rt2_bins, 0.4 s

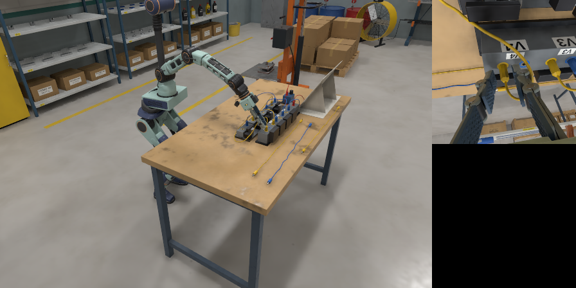R 796 -229 111, 57 4 -82, -8 100 -1, 29. Base. Camera 1190 -1734 944, -35 77 -53, 92 40 -2

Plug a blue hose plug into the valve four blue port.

0 102 128 176 127 134 133 201 128 128 128
